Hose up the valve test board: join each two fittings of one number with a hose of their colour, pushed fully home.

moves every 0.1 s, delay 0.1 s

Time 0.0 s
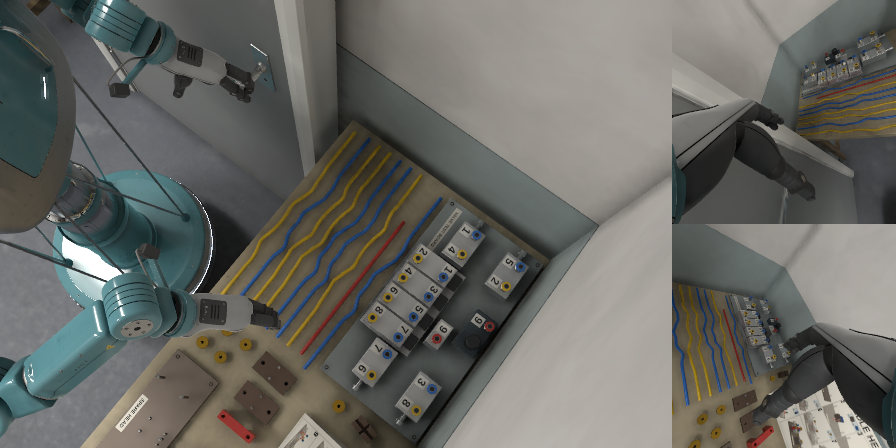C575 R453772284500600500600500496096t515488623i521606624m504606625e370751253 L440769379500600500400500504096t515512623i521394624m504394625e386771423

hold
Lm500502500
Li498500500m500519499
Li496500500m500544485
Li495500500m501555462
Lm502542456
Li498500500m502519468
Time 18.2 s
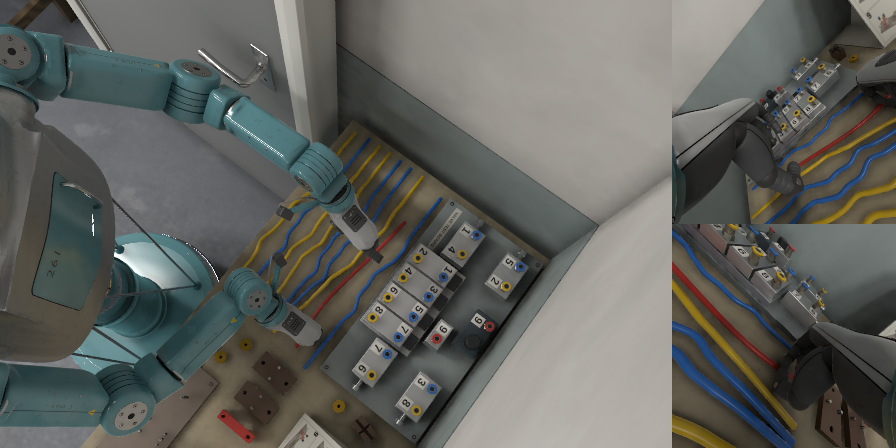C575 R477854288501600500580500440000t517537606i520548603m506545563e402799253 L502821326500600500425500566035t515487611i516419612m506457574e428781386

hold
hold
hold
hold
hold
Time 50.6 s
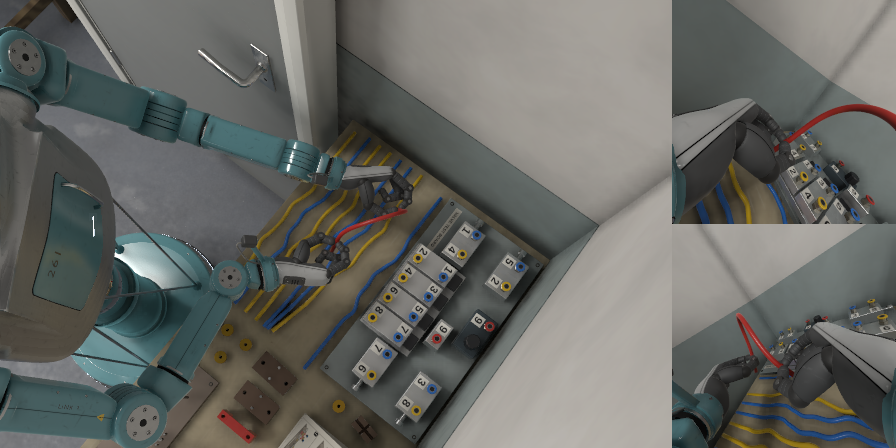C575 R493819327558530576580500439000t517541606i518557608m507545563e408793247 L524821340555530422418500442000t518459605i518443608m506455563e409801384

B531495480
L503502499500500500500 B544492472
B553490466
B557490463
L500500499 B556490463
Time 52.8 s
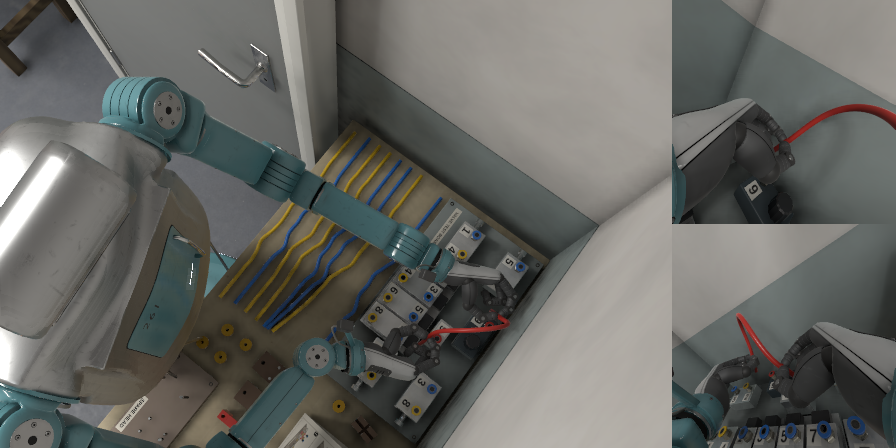C575 R536819282572530562565500424000t517541606i518557608m507545563e436793221 L568822288538530412408500460000t518459605i518443608m506455563e464801355

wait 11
R510500503500499500500 L496502499
R519500505500497500500 L493503497
R522500507500496500500 L500505489
R519502507501496500500 L509506483
R513506505 L510509485
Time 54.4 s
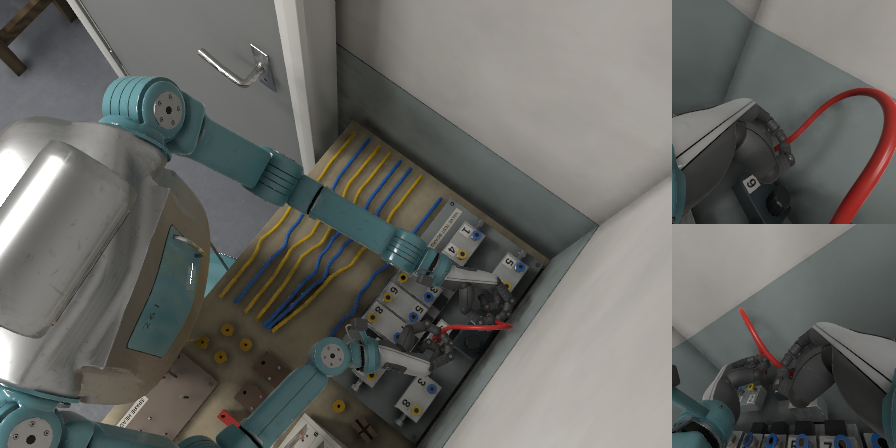C575 R543819285569530565569500427000t517541606i518557608m507545563e439791225 L568823285538530412408500460000t518459605i518443608m506455563e463802353

R506511502500499500500 L506512492
R501509501 L502508497
L500503499
R500500500
hold
hold
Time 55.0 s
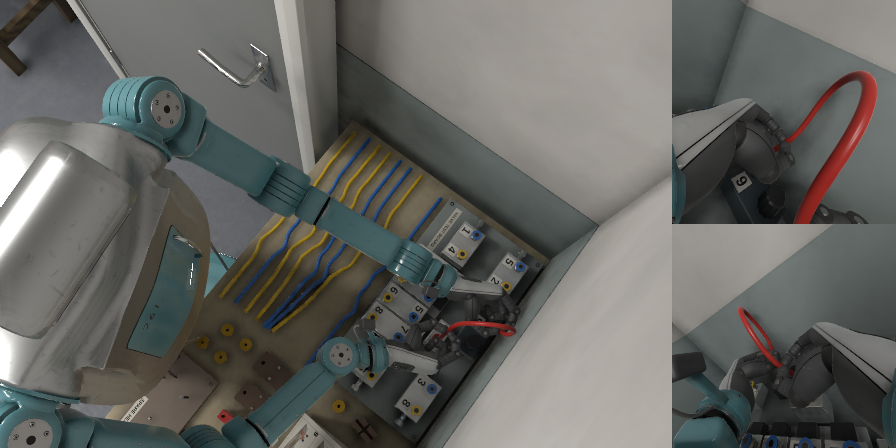C575 R545822286568530567570500428000t517541606i518557608m507545563e441791229 L570827282538530412408500460000t518459605i518443608m506455563e467798347

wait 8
R499502501 L499503500
R498505502 L498506500
R498506501 L498507500
R499506500 L499506500
R501505500 L500505500
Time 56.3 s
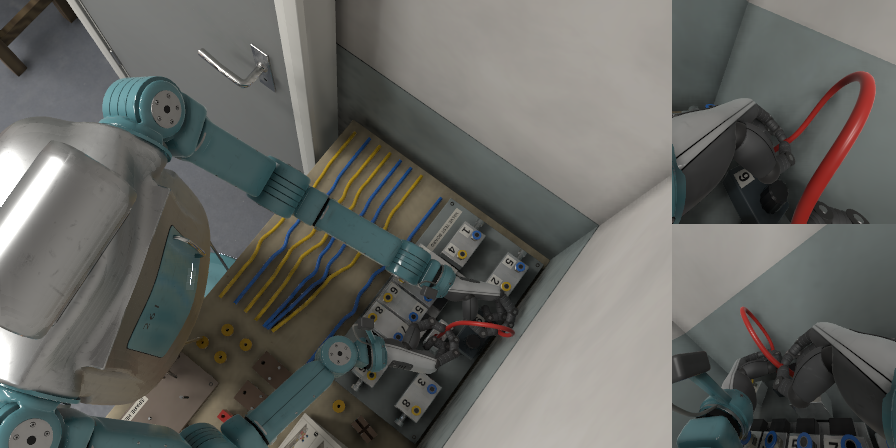C575 R545824286568529567570500428000t517541606i518557608m507545563e440791230 L569829282538530412408500460000t518459605i518443608m506455563e467798346

R501504501 L500504499
R501503501 L501503499
R501503501 L501503499
hold
hold
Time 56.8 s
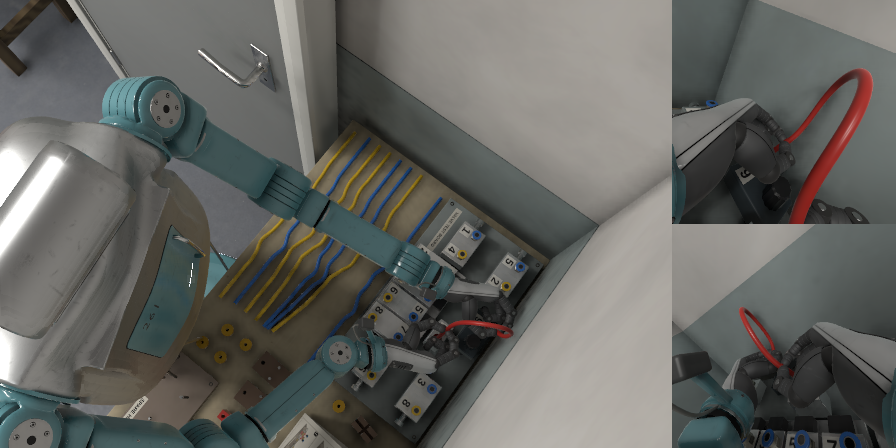C575 R545826286569529567570500428000t517541606i518557608m507545563e440792232 L569831282538530412408500460000t518459605i518444608m506455563e467798345

hold
hold
hold
R499501499t506526479i507473478 L499502501499500500500t505475480i507526479
R497501497501500499500t505523482i506476481 L499502504498500499500t504478483i506523482
R495500495502500498500t504520486i505479485m500501499 L498501507497500499500t503481487i505521486
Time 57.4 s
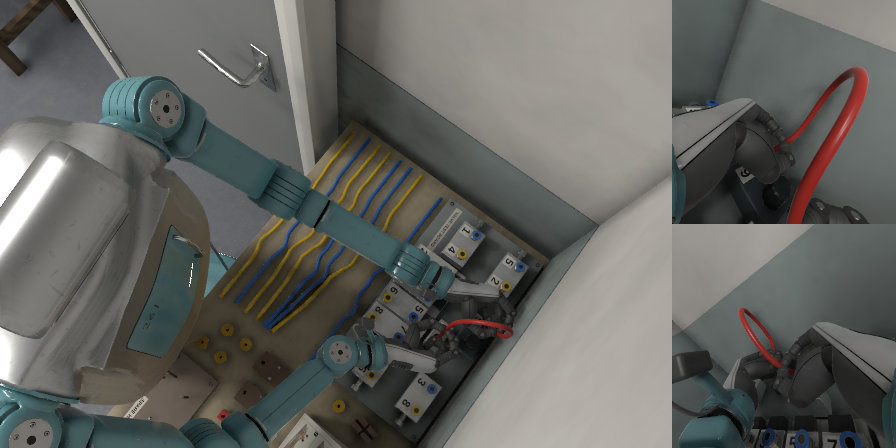C575 R545826286568530567570500428000t517541606i518556608m507545563e440792231 L569831282538529412408500460000t518459605i518444608m506455563e467798345

R493500492503500497500t503517489i504482488 L496501509497500499500t502484490i504517489
R492500491503500497500t503515491i504484490 L495501512497500498500t502486491i503515490
R491501491503500497500t502514491i503485490 L495502512496500498500t502486492i503514491
R494502492t502513492i503486491 L496503509t502487492
R497502495i503487491m500499501 Lt501488493i502513492
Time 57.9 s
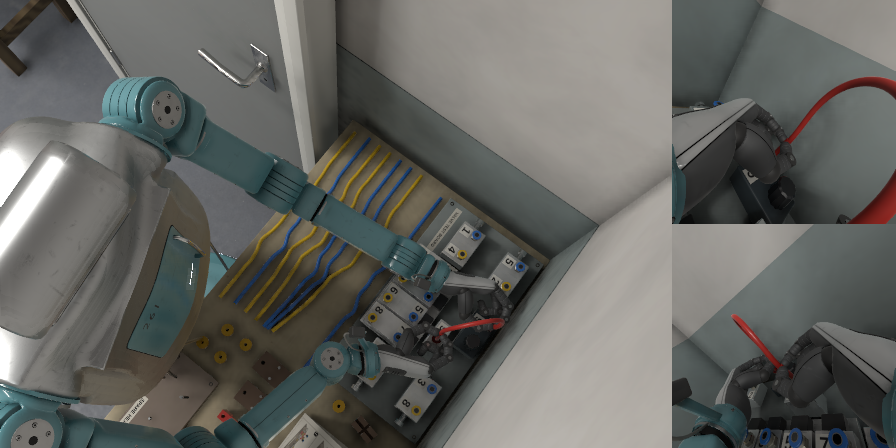C575 R542825284569523568570500429000t517540607i518556609m507546562e437794228 L567829285539522410408501461000t518460606i519444609m506455563e465800349

Rt502512493i502487492
Li502512492
Lt501488493
Ri501488492 L500502502
Rt501513492i501487491 Lt501487492i502513491
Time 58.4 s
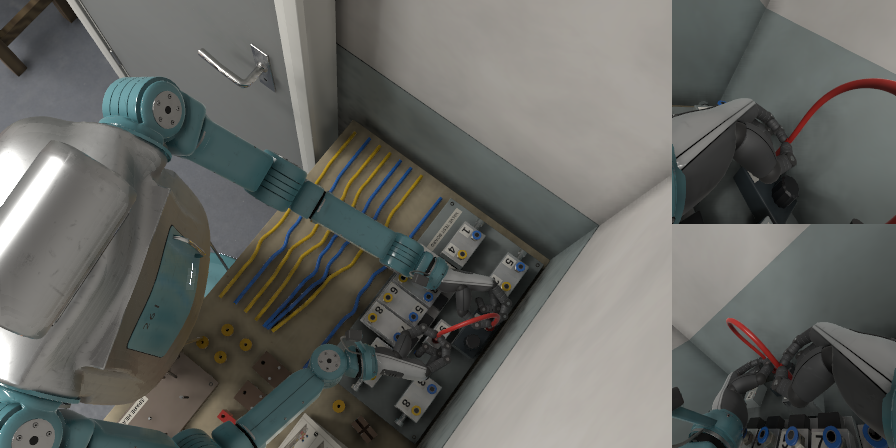C575 R541825283569522569570500429000t518539607i520556609m507545563e436795227 L567830286539521410408500460000t518461607i519444609m506455563e465800350

R500503498t503521485i503479484m500500501 L500504502t503479485i504521484m500500501
R500505498t504529476i504473475 L500506502t504471476i506527475
R500507498t505529475i506472474 L499508502
R499509498 L499509502t505471475i507528475
R499509498m500500499 L500509503m500500499
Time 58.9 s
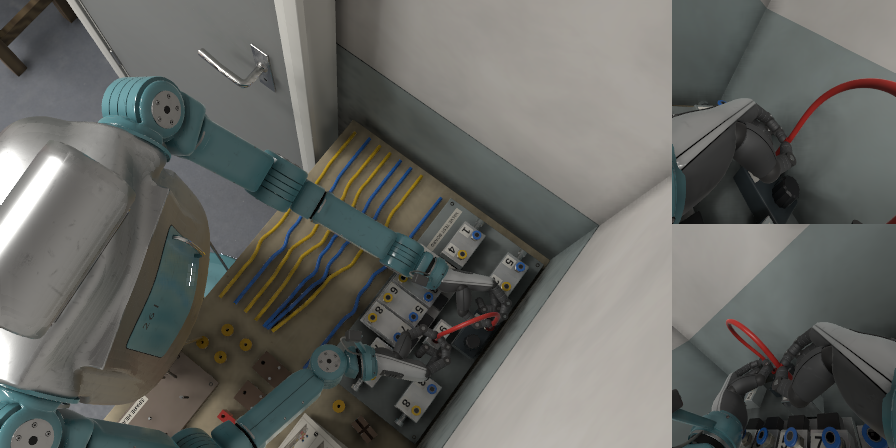C575 R541825283570522568570500429000t518540607i519556610m507545564e436795228 L567830286539521410408501461000t518460607i519443609m506455563e466800350

Rt505529475
hold
hold
L499507505
L498506505
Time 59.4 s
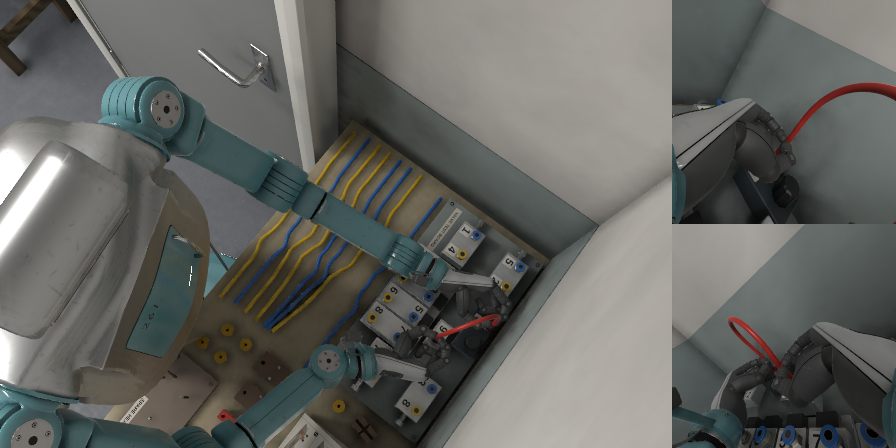C575 R541826283570522569570500429000t518540607i519556609m507545563e436795228 L567830286539520410408501461000t519459607i519443609m506455563e466799349

L499508505
L499510505
L499510504
L500510503
hold
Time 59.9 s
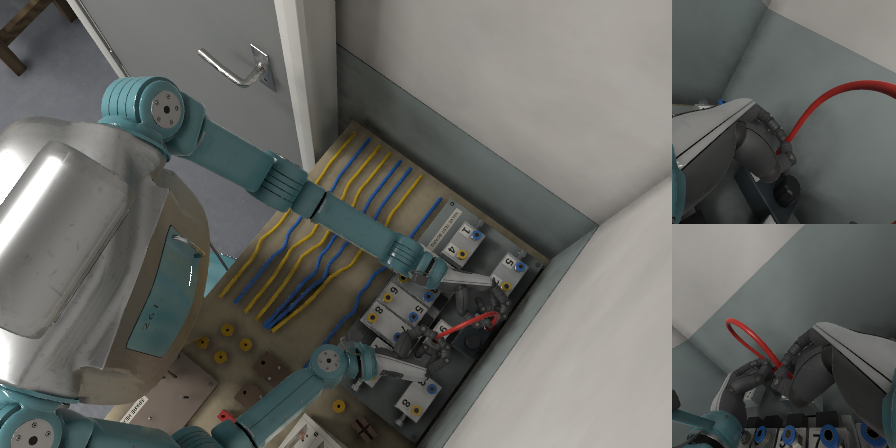C575 R541826283570522569570500429000t518540607i519556609m507545563e436795228 L567831286539520410408501461000t519459607i519443609m506455563e466800350

hold
hold
R500503499 L500504502
R500501500 L500501501t504472476
R500501500t503522483i505478482m500500502 L500501501t502479483i505522482m500500503
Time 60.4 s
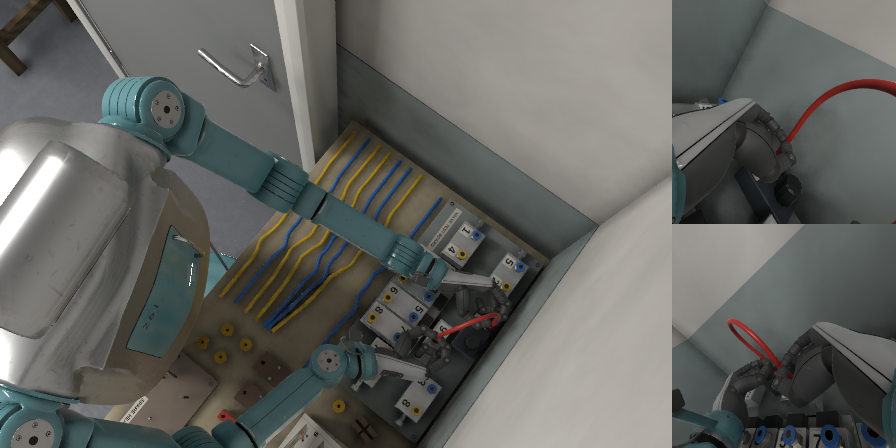C575 R541826283570522568570500429000t518540607i519556609m507545563e436795228 L567831286539521410408500461000t519459607i519443609m506455563e466799349

Rt501506494i502492493m500499506 L500501501t500495495i502508493m500501506
R500501499500500500500t500494500i499504498m500497509 Lt499507501i500496498m500501510
Rt500491500i499506498m500499508 Lt499509500i499494499m500501509
R499500500t500492500i499506499m500500506 Lt499509500i499494499
Rt500495500m500500502 Lt499505500i499497500
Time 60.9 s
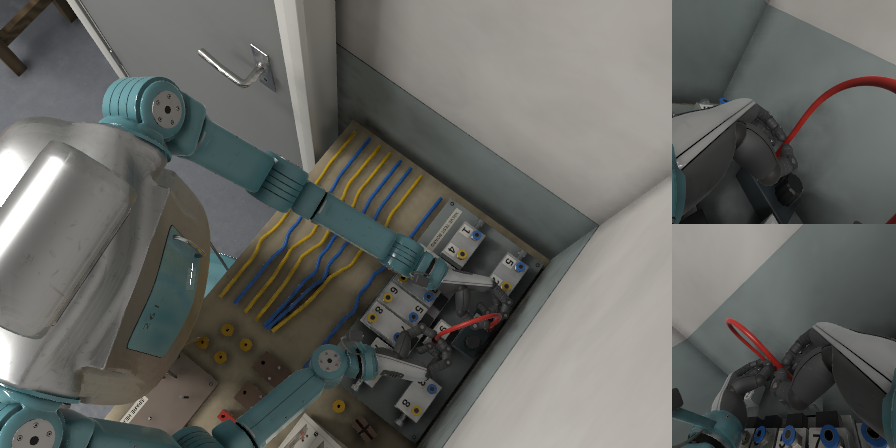C575 R541826283570522568570500429002t518534606i518560607m507543572e436795228 L567832286539522410408500460003t518466607i518439608m506457573e466800350

Rt500499500i500501500m500501502 Lt500501500
R501500500 L501499500t500499500
R504496501t500501500 L503495498
R507493502 L504491496
R505494502e506495501 L503492496i500501500
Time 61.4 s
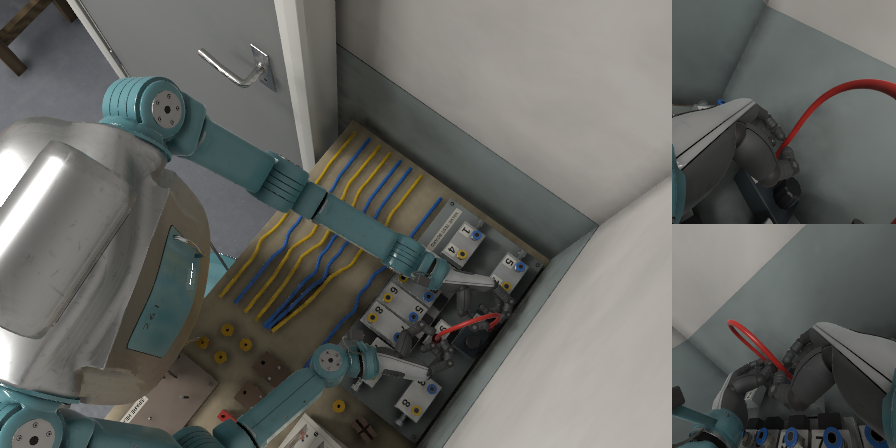C575 R542825283570522568570500429006t518532606i518562607m507544575e436795228 L568830286539522410408500460006t518468606i518438607m506457574e466799349

Re504497500
hold
Rt500502500i500498500 Lt500498500i500502500
Rt500504500i500496500 Lt500496500i501505500
Lt500496500
Rt500503500i501496500 Lt500497500i501505500
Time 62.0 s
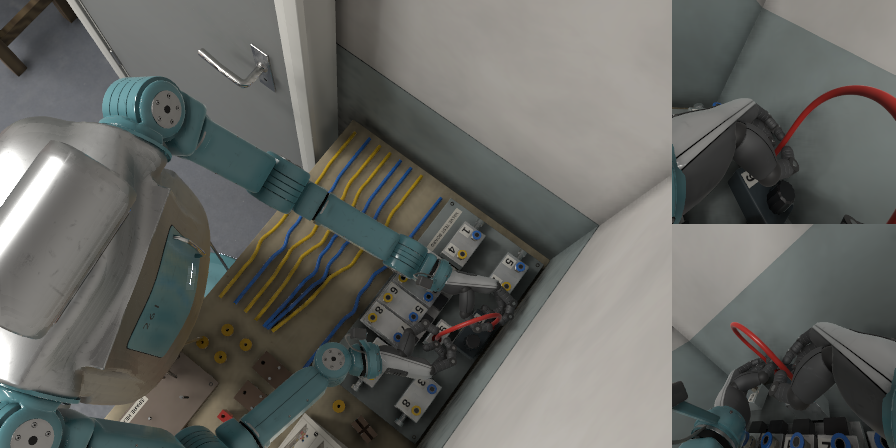C575 R543824284570522568570500429003t518534606i518561607m507544575e438793229 L569829285539522410408500460003t518466606i518440608m506457574e466799349

Ri501496500 Lt500498500i500505500
Rt500502500i501496500
Ri500495500 Lt500502500i501505500
Rt500503500i500495500 Lt500496497i501505497
Rt500499500i500499500 Lt501487492i502512492m500500497
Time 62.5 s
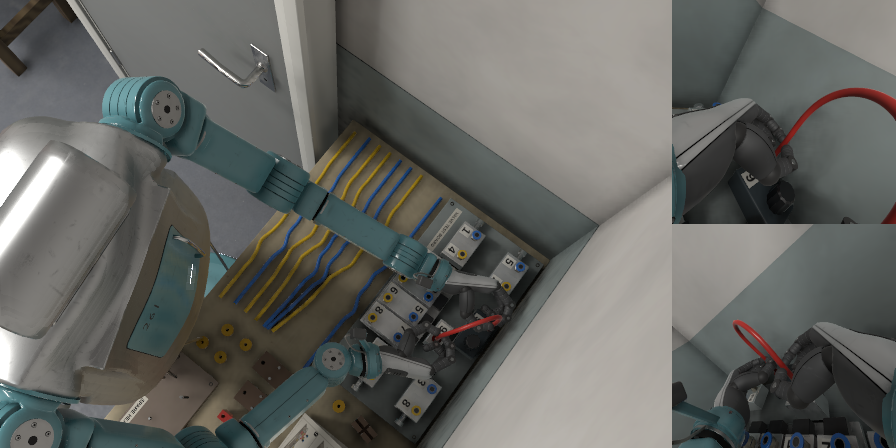C575 R543824284570522568570500429000t518536607i519556608m507544575e438793228 L569829285539522410408500460000t518465607i519445609m506457574e466799349

Rt501511493i502490493m500500498 Lt502484491i503514491
Rt502519488i504482488m500500497 Lt501485492m500500497
Rt501516491i503486491m500500497 Lm500500497
R500501500t501515492m500500497 L500501500t501485492m500500497
R500506500m500500497 L500506500i503514491m500500497
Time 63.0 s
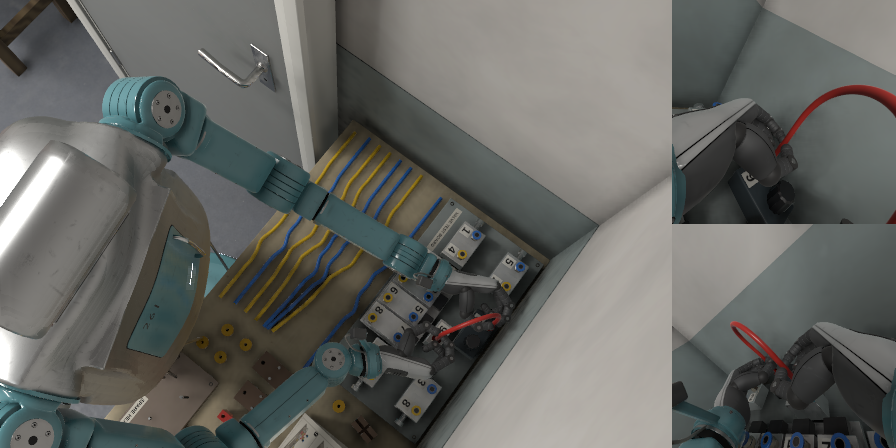C575 R543824284570522568570500429000t518537606i519555607m507544572e438793229 L569829285539522410408500460000t518464606i519446608m506457570e466799349

R500510500i503486492m500500497 L500510500t501484491m500500497
R500510499t502518489i504483489m500500497 L500510501t502482489i504516489m500500497
R500509498t502521487i504481487m500500497 L500510501t502480487i504518487m500500497
Rt503523485i505479485m500500497 Lt503477485i505520485m500500497
Rt503525482i505477482m500500497 Lt503475483i505522483m500499498
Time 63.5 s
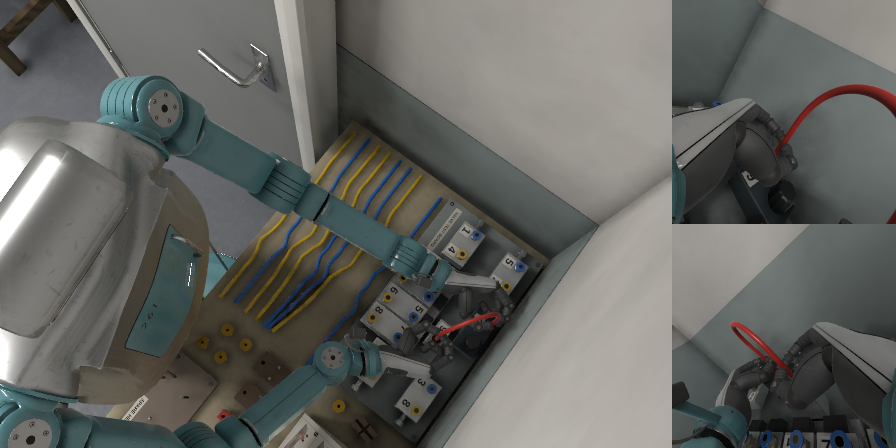C575 R543825284570521569570499429000t519537606i519554607m507544567e438794230 L569829285539521410408501460000t518464605i519446607m507457566e468798348

R500509498t503528479i506475479m500500497 Lt504472480i506525480m500499498
R501512496 L500512499m500499499
R501515495t503528480i506475480m500501498 L499516498
R500518495i506475481 L498519498t504473481
R500520496 L498521499i506525481
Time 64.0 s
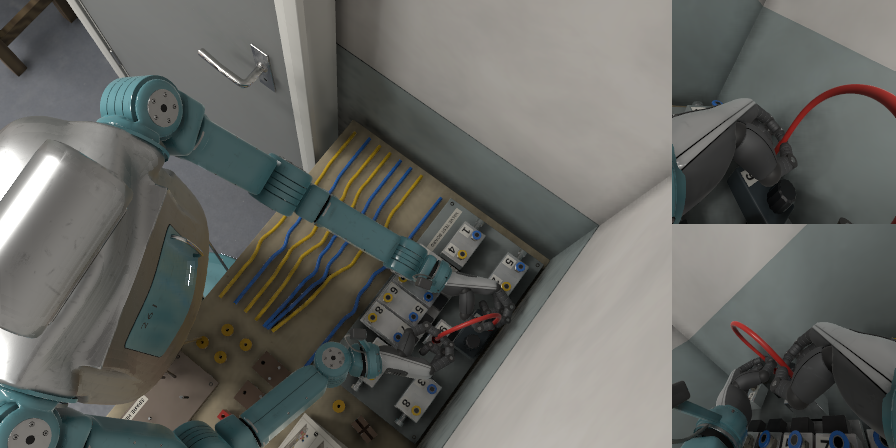C575 R543826283570522569570499429000t519538605i519554606m507545563e438794231 L569830285539520410408501460000t519462604i519446606m507455563e469797346

R501516496 L499520501
R501516495 L500519502
hold
R501515495500501501500
L498519502
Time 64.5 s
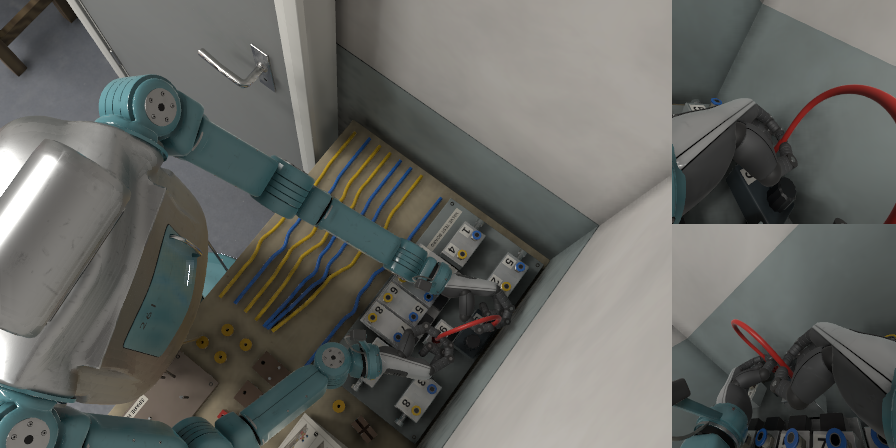C575 R543827284570521569570499429000t519538605i519554606m507545563e438794232 L569831284539520410408502461000t519462603i519446605m507455563e470795345

hold
hold
L500520502
L500521503
R500515495 L498521504
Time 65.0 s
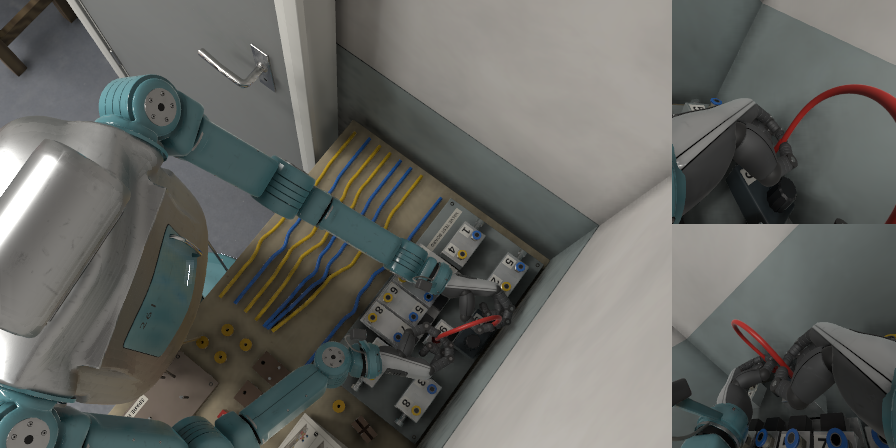C575 R543827284570521568570499429000t519538605i519554606m507545563e438794232 L569831284539521410408502461000t519462603i519446605m507455563e470795345

L497516504
L496517503
R500513495 L497517501
R499507496 L498517500
R499501497 L500517501
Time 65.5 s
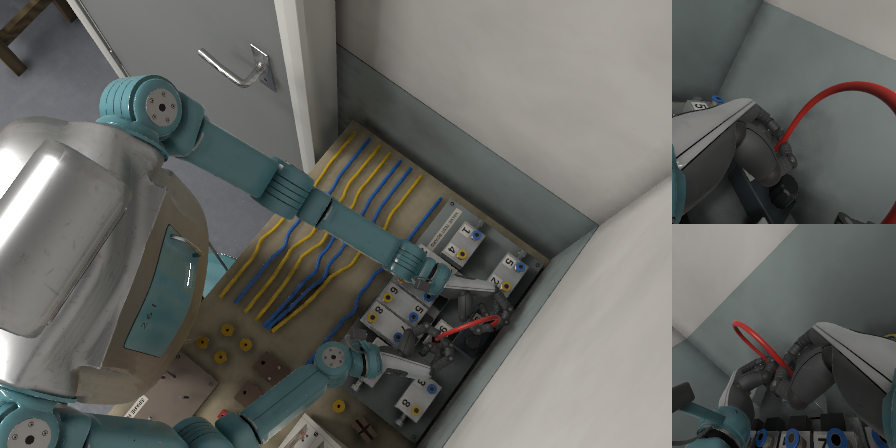C575 R543827284570521568570499429000t519538605i519554606m507545563e438794232 L569832284539520410408502461000t519462604i519446605m507455563e470796345

R500498498
R500497499 L498516504
R501498500i507475479 L497516504t503474483
Rt504528478i507474478
Rt503527480i506475480
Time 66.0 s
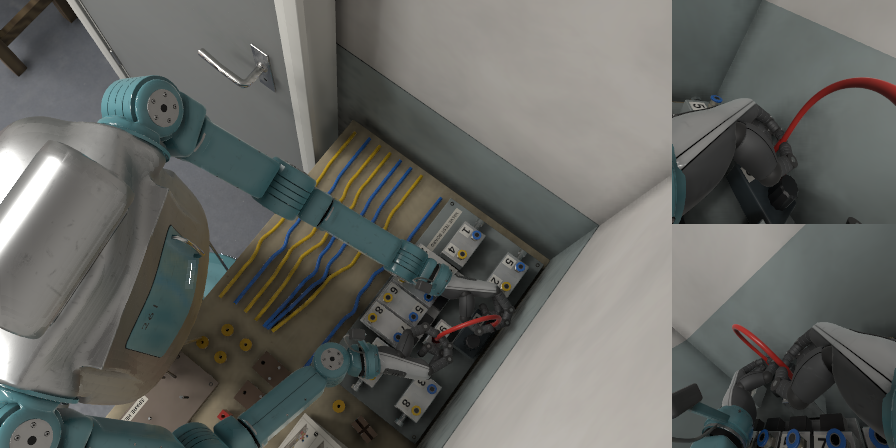C575 R542826283570522568570500428000t519538606i519555607m507545563e437794230 L569832284539521410408502461000t519462603i519446605m507455563e470796345

Rt503524483i505477483m500501499
Rt502520487i504480487m500501497 L497515504
R502501500t502517490i504483490 L498508504
R502502500t501514492i503486492m500500499 L498501504i506524483
R501502500m500499501 L498498504
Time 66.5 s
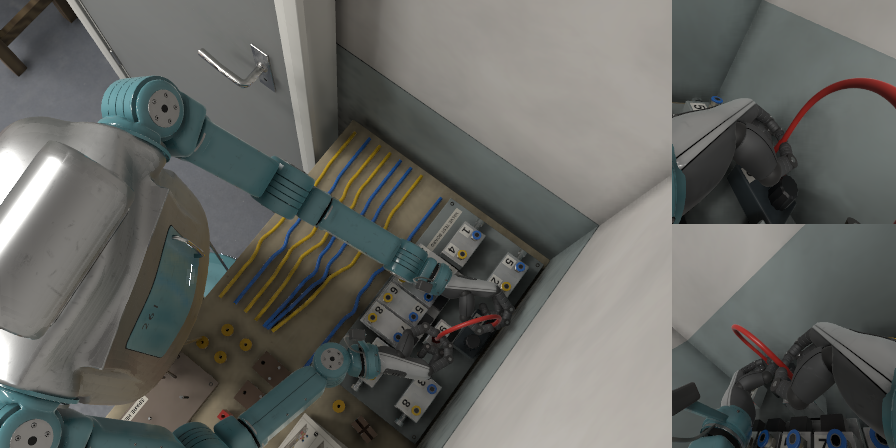C575 R543826283570521568570500428000t518537606i519554608m507546560e437794230 L569832284539522410408501460000t519463604i519446606m507455563e469796346

Rt501515491 L499496503t504473481i506525481
Rt501517490i503485490m500499502 L500497502i506525480
R500502500t502520488i504482488
Rt503522485i505480485
Rt503525483i505478483
Rt504528479i506475479
Rt504529478i507474478 L500500501
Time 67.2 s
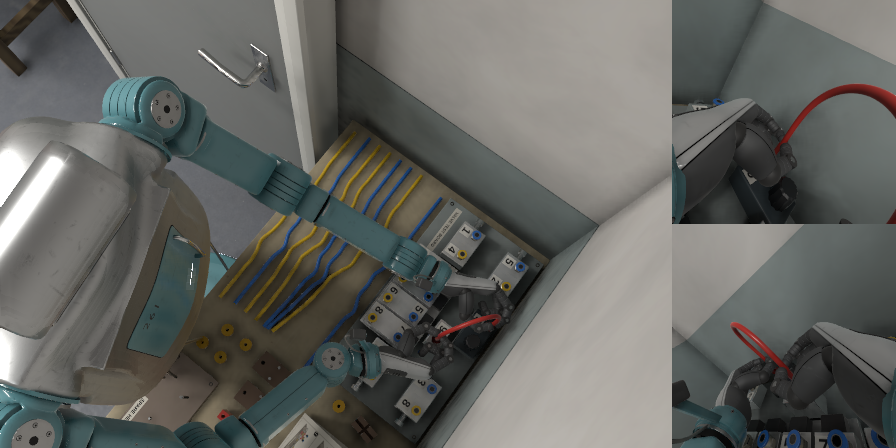C575 R543826284570522568570500428000t519537606i519554607m507545562e437794230 L569831285539522410408500460000t518463605i519446607m507455563e467798348

L500502501
Rt502521486i504481486m500500503 Lt502480488i504518487m500500502
Rt500505497i501497496m499499506 Lt501495498i501502497m500501507
Rt499493501i499510500m499497509 Lt499507502i498490500
Rt499490502i498512501m500499508 Lt499510503i498488501m500500506
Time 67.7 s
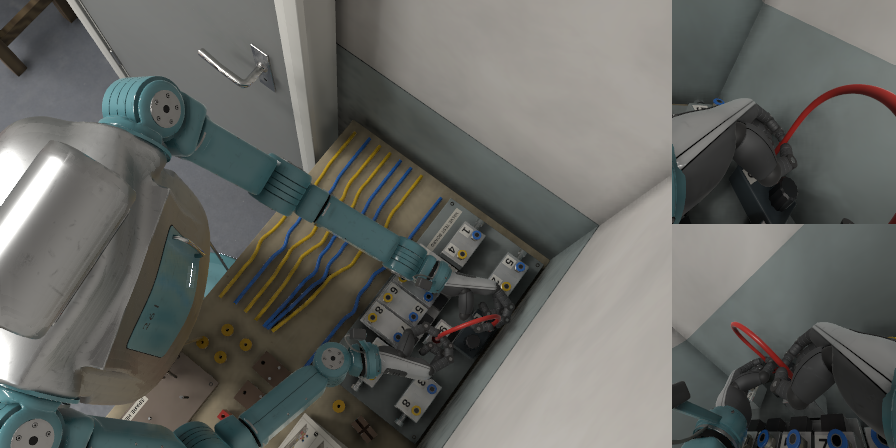C575 R543826284570522568570500428000t518537606i519556607m506544567e437794230 L568831285539522410408500460000t518463605i519445607m507456567e467798348

Rt499489502i498512501m500500505 Lt499511503i498488501m500500506
Rt499494500i499505500m500501503 Lt499505500i499495501m500500502
Rt500499499i500501500 Lt500501499i500499500m500500503
R499499499i500498500 L500500501t500499499i500502500
R492498493t500501500 L495498509
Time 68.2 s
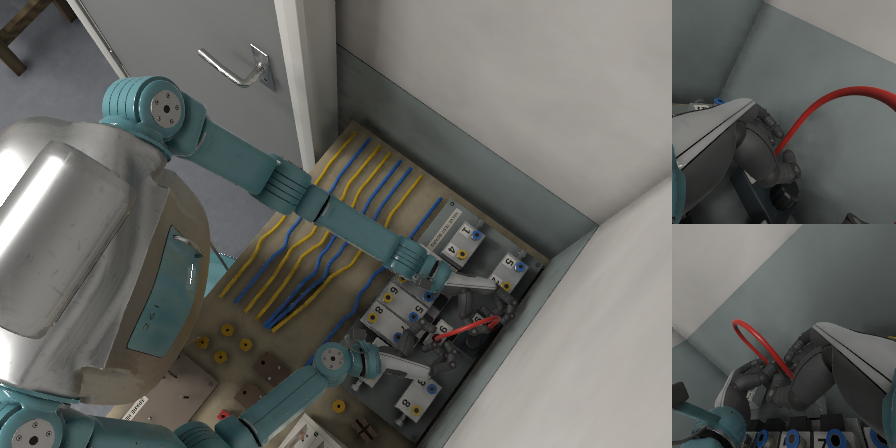C575 R543826283570522568570500428013t517527606i517567608m506543574e437794230 L569831285539522410408500460013t517473607i517433608m507456573e467798348

R485496487500499500500e491501475 L489495516501500501500
R483496486497496499500 L484492513507501502500
R487496489494494498500 L482491507513503503500
R493499494495495498500 L488494503510502502500
hold
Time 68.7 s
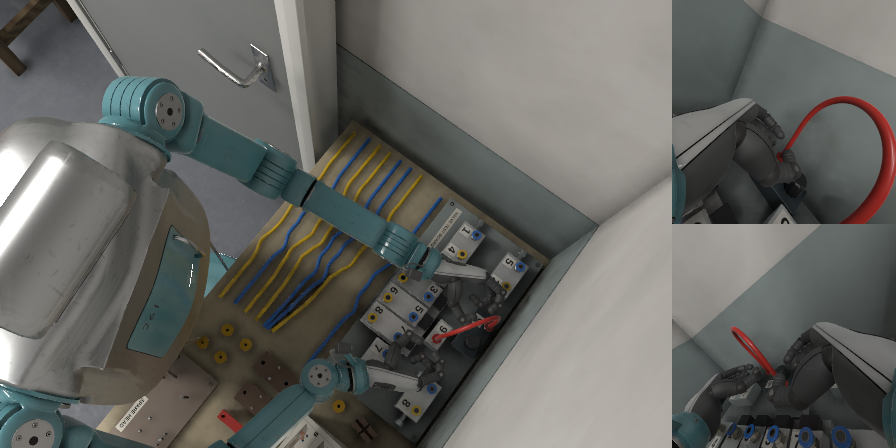C575 R536824278567524571574495432011t517528607i517566608m506543574e433794219 L562828290536534413407502462012t517472607i517434608m507456574e460804357

R500500500
hold
B499500500
B494501501
B486503502
B476506504
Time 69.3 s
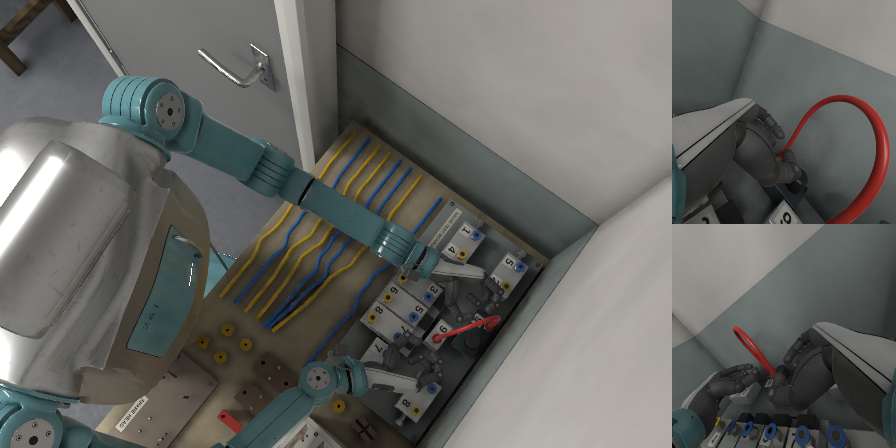C575 R535825278566524571574494433011t517528607i517566608m506543574e432794219 L561828291536535413407502462012t517472607i517434608m507456574e458804359

R498499501 L498499501 B466509505
B457510506
B450511507
B444513508
B440514509
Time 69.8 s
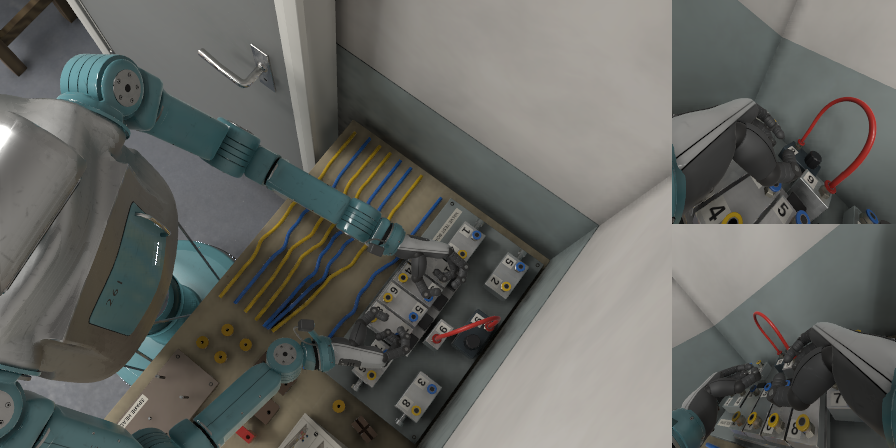C575 R518825291564524573576494435011t517528607i517566608m506543574e416794229 L543828304538534414408502461012t517472607i517434608m507456574e439804370

B437515510
L500500500501500500500 B436515510
B436515509
B437514509
B441514509
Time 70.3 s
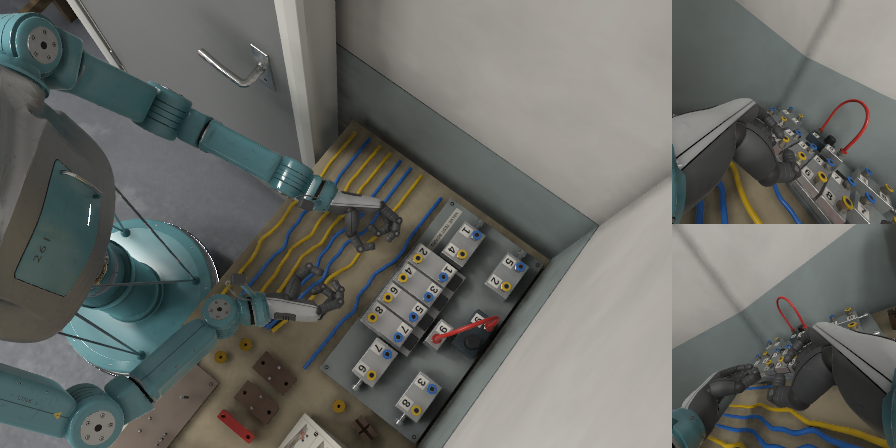C575 R487824313562524575578494438011t517528607i517566608m506543574e388794248 L512828327541535416410503457012t517472607i517434608m507456574e406804389

B446513508
B453511507
B460509506
B469507505
B478505503
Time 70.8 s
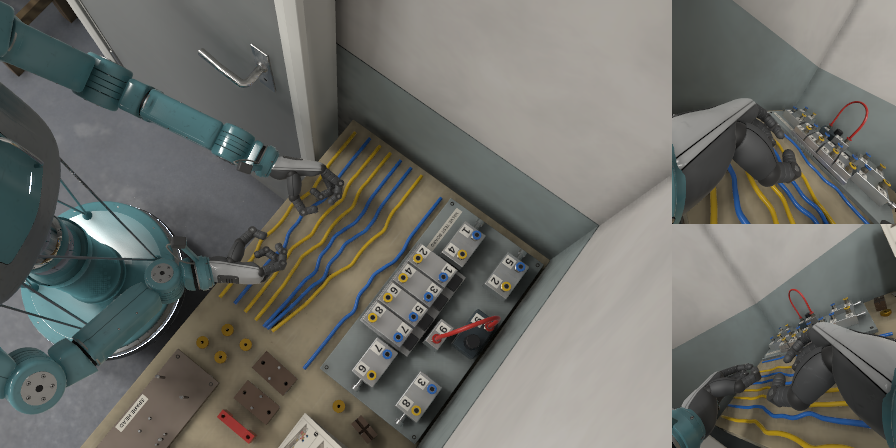C575 R461824330560524577580494440011t517528607i517566608m506543574e364794262 L485828345543535417411503455012t517472607i517434608m507456574e378804403

B488503502
hold
hold
hold
hold
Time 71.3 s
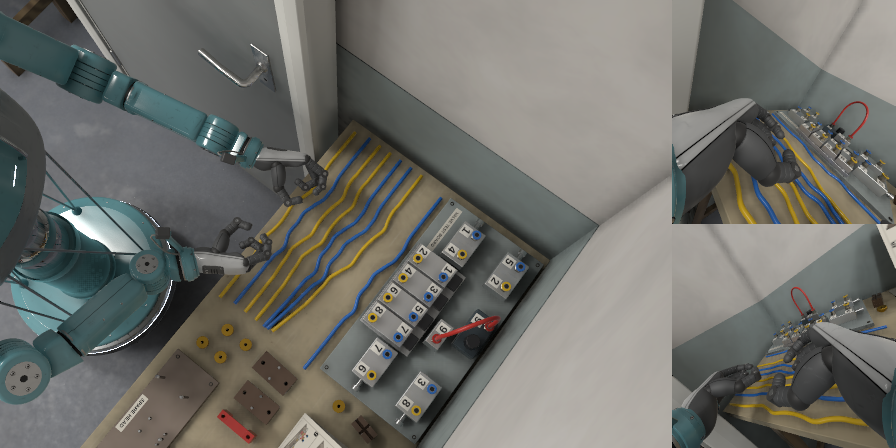C575 R455825334559524577580494440011t517528607i517566608m506543574e358794265 L480828349544535417411503454012t517472607i517434608m507456574e372804407

hold
hold
L500500500
hold
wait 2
R497504494495494498500 L496498500507502502500
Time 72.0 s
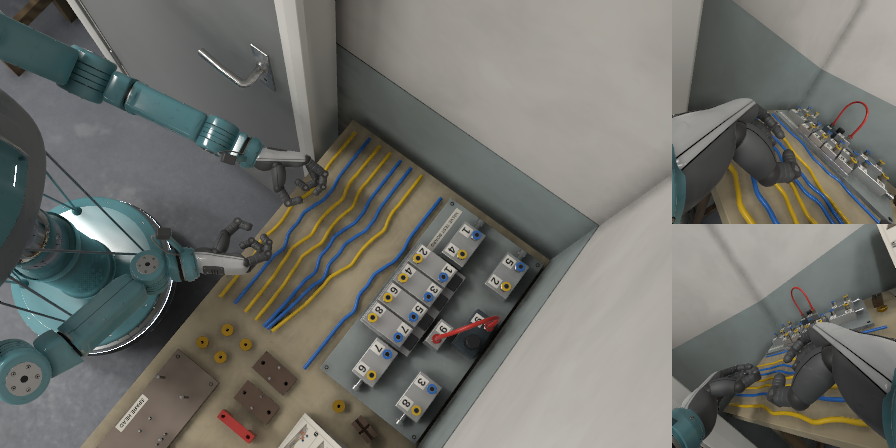C575 R455824334559524577580494441011t517528607i517566608m506543574e358794265 L480828349544535417411503454012t517472607i517434608m507456574e372804407

R495508489489489496500 L493495499513503504500
R493509486487486495500 L491494499516504505500
R493509487487486496500 L491494499517504505500
R493508487487486497500 L491494499518505505500
R493506489487486498500 L491494499519505504500
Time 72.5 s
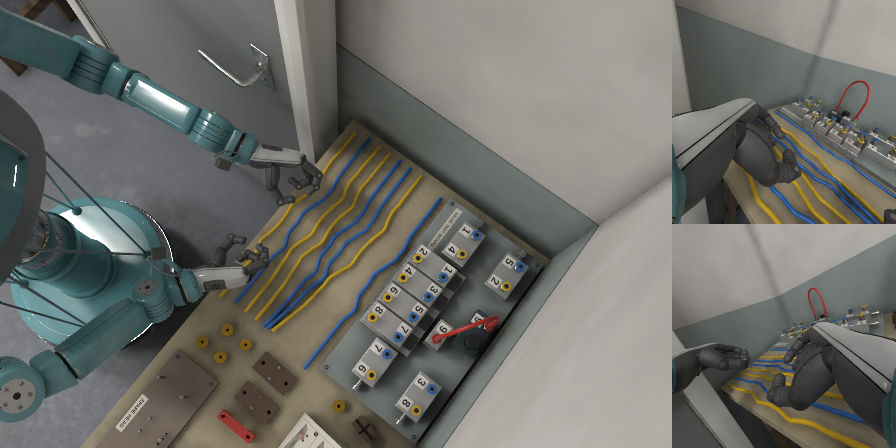C575 R452829329544537582590479461011t517528607i517566608m506543574e358792258 L476826349536558427408507460012t517472607i517434608m507456574e373803411

R492506490487486500500 L491494498519505503500
R492506490487486501500 L492494498518506503500
R493505490487487502500 L492494499518507502500
R492505492488489504500t500498500i500502500 L492494499518507502500t500501500i500498500
R491504493488490505500e496498492 L492494498518507501500e513489505
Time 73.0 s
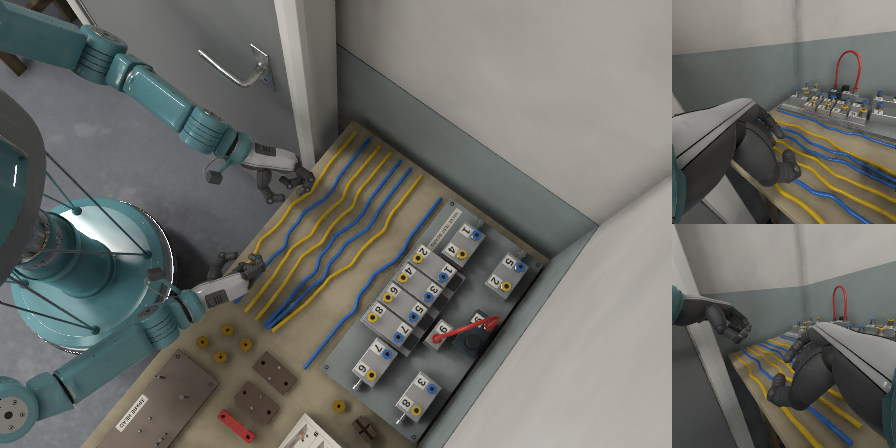C575 R447833323524556579596474489011t517528607i517566608m506543574e359785250 L471824349526581447404514474012t517472607i517434608m507456574e378799414

R491504492488491506500t500497500i500503500e490506495 L492494498518508500500t500503500i500497500
R491505491488494508500 L492495499518510499500
R491504493488496509500t499497500i499503500 L492495498517511499500t500503500i500498500
R491504493488500510500t499497500i499503500 L493496499516511500500t499503500i499497500
R490504494487502510500 L493496499514512500500
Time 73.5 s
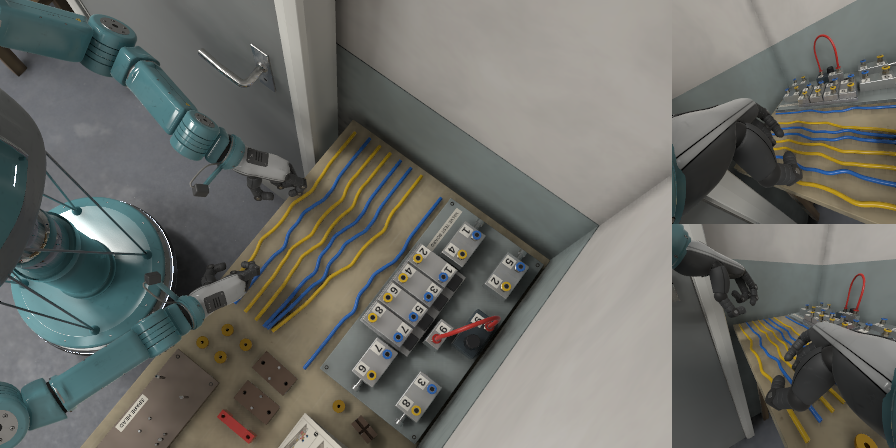C575 R442836319506574567599487505017t517524607i517570608m506543574e356786246 L466822349520594472402520496017t517475607i517431608m507456574e384794416

R491504495487505511500t500496500i500503500 L493496499513514499500t499504500i499496500
R492504495486508511500t500497500 L493497500512514500500t500502500i500498500
R492504496486510509500t500496500i500504500 L494497500510514501500t500504500i500496500
R492503497487512508500 L495498500508514501500i500498500
R493503498487513507500t499497500i499504500 L496499500507513501500t499504500i499496500
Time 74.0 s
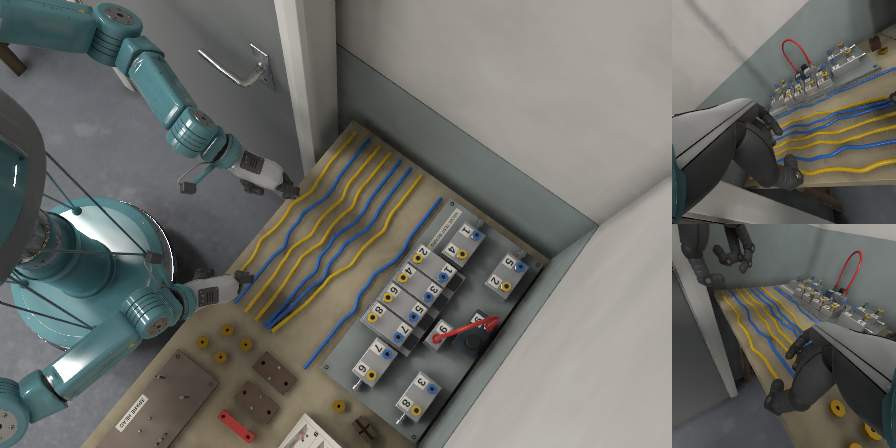C575 R437838315499588547600506493024t517519607i517574608m506543574e356787248 L462821350516598489405518524024t517480607i517426608m507456574e388789419

R494504498487514506500 L496500500506512502500i500498500
R494504499487514505500t499497501i499503500 L497500500505512503500t499504501i499496500
R495504499487514505500 L498500500504511504500t500502501i500498500
R495503500487514504500t499497502i499502502 L498500500503511504500t500503502i499497502
R496503500487515503500t500496504i500503504 L498502500503510504500t499503503i499497504
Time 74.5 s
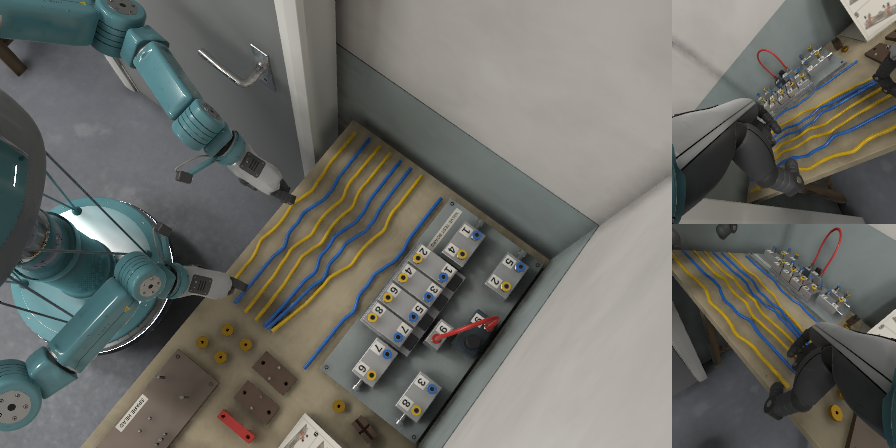C575 R434840313499597526593511465030t515516607i516579608m506543574e359789255 L460821350510599496412511546031t516484608i516422608m507456574e391785422

R496504501486515502500t500497503 L499502500503510504500
R497505501486514501500i500501502e511499525 L499503500503510505500t500502502i500499502
R498507501488513501500 L499505500502508505500
R498508501490511500500 L499507500501506504500
R498506501494506500500 L500505500501504502500
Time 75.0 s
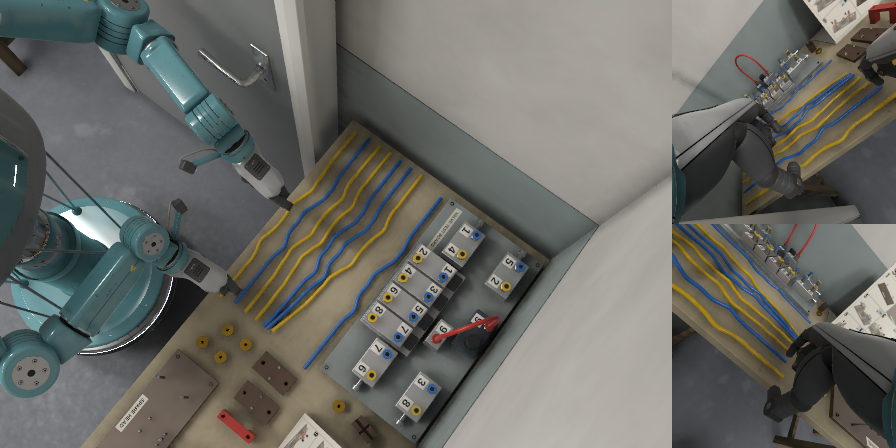C575 R432843313500600504581502441035t515512611i515581612m506543574e364790268 L459823350501600500420501560035t515488611i515419612m507456574e394781421

hold
hold
hold
R505511505500499500500
R509521510t500502497i500498497
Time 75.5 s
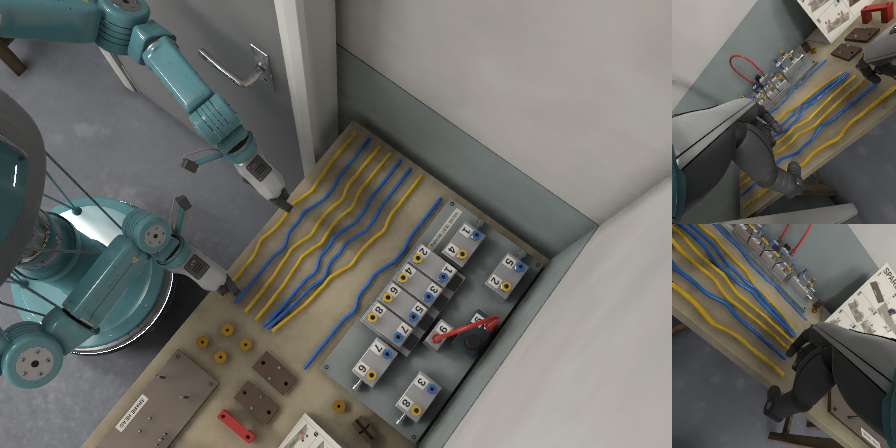C575 R432845313500600500579500439035t515512611i515581612m506543574e365790272 L459823350500600500422500562035t516488611i515419612m507456574e394781421

R507521509500499500500t500504500i500497500
R503514503t500502497i500498497
R500509500t500502499i500499500
R500506500t500504499i500496499m500500498
R500504500t501503498i501497498m500500501
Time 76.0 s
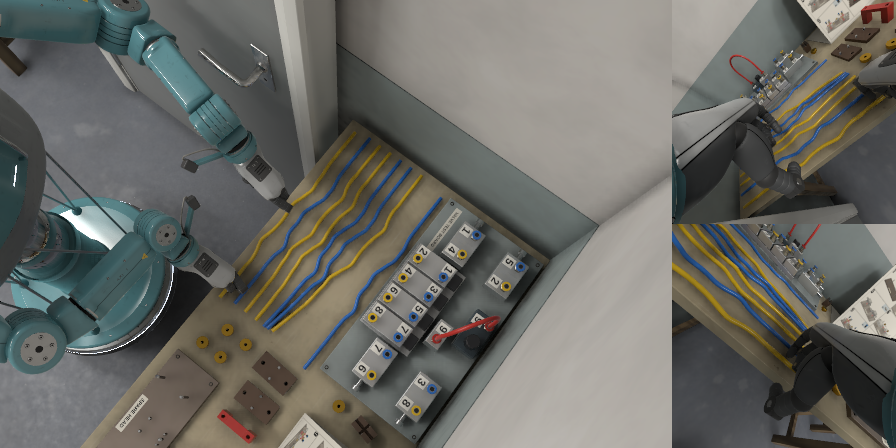C575 R434853316500600500580500439030t515516608i516578610m506543574e365791277 L459823350500600500422500562035t516488611i515419612m507456574e394781421

R501502499t501503498m500500501
R501502499i501499498
R501502499t501504500i501495500
R501502499i500495500
R501502499t501506500i500495500
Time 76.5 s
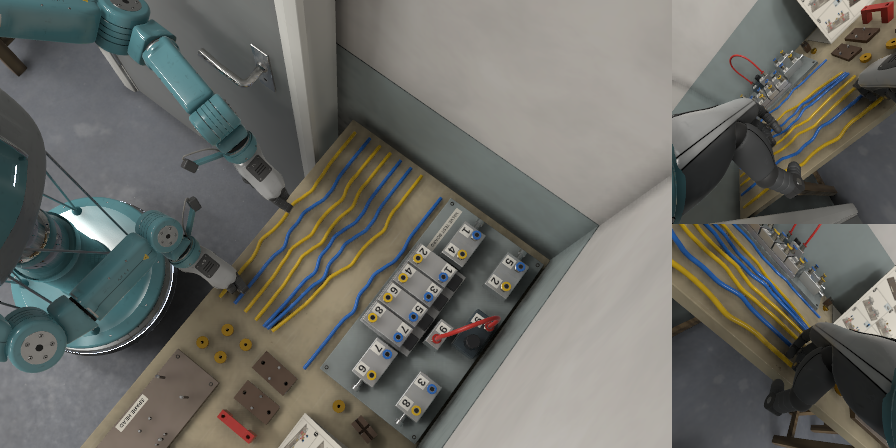C575 R435854315500600500580500439022t517521607i517573608m506543575e365791278 L459823350500600500422500562035t516488611i515419612m507456574e394781421

R502502499t501506500i500499500
Rt499500499i500498499m500500499
R501502499t500503498i501494498m500500497
R501502499t500506497i502490497
Ri501492498m500500497
